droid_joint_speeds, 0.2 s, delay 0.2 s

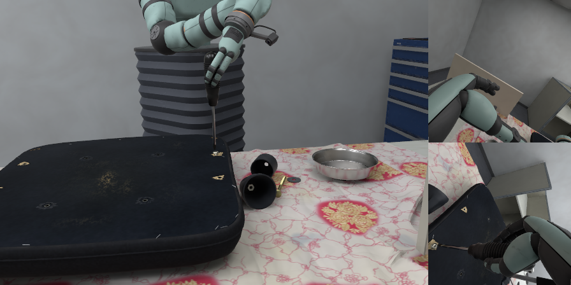R joints 33 23 2 78 29 -142 92, 470 -459 246, -43 -23 -87, 47 -88 0, 26, tips 13 20 104, 17 58 105, 3 59 105. L joints 65 50 -35 86 -91 50 -137, 576 73 577, -13 -95 -30, -99 12 2, 81, tips 13 10 103, 18 -89 104, 3 -89 105. Torso joints 375. Camera 983 -1083 354, -61 73 -29, 77 63 -4

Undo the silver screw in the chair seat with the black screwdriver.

[-0.02, -0.01, -0.01, 0.00, -0.01, 0.01, 0.01, 0.86, 0.000, 0.000, 0.000, 0.000, 0.000, 0.000, 0.000, 0.000, 0.000, 0.00, 0.00, 0.00, 0.00, 0.00, 0.00, 0.01, 0.00, 0.000, 0.000, 0.000, 0.000, 0.000, 0.000, 0.000, 0.000, 0.000, 0.000]
